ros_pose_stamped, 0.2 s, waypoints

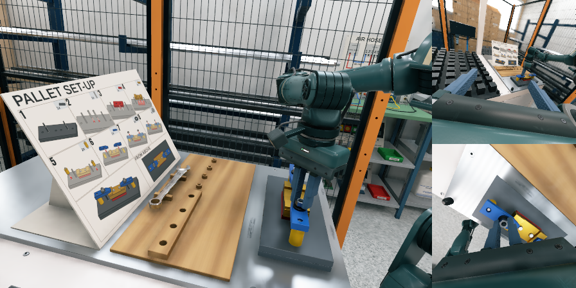R 375 -234 99, -1 -1 -100, 17 -99 1, 16. L 438 278 287, 31 -95 -7, -95 -31 3, 110. Base. Camera 751 78 376, -46 -81 -37, -88 46 8
right_pose: {position: {x: 0.3749, y: -0.2344, z: 0.0988}, orientation: {x: 0.996, y: 0.084, z: -0.005, w: 0.003}}
right_gripper: {position: 0.0162}
left_pose: {position: {x: 0.4383, y: 0.2776, z: 0.2870}, orientation: {x: 0.598, y: -0.421, z: 0.547, w: 0.407}}
left_gripper: {position: 0.1100}
base: {forward: 0.0000, left: 0.0000, turn_left: 0.000}

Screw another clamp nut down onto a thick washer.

right_pose: {position: {x: 0.3766, y: -0.2336, z: 0.0989}, orientation: {x: 0.984, y: -0.177, z: 0.000, w: 0.004}}
right_gripper: {position: 0.0109}
left_pose: {position: {x: 0.4386, y: 0.2781, z: 0.2867}, orientation: {x: 0.598, y: -0.421, z: 0.547, w: 0.408}}
